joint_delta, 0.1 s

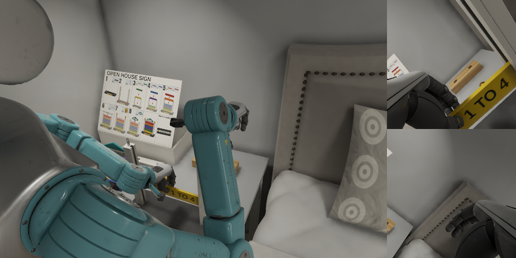R joints 35 12 -18 133 10 -105 20, 476 -157 1181, 32 4 -95, 94 12 32, 49, tips 15 15 124, 24 78 125, 7 78 126. L joints 51 22 -96 100 -3 -89 105, 441 83 887, 23 6 -97, -95 -22 -23, 4, tips 15 -37 124, 24 -56 124, 7 -56 125. Torso joints 426. Base. Camera -51 -478 1613, 63 55 -55, 63 -78 -6

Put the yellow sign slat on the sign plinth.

R499500500500500501500501i500500500m500500500 L459474486402460566532496t502487495i499505498m499507497 B500500500
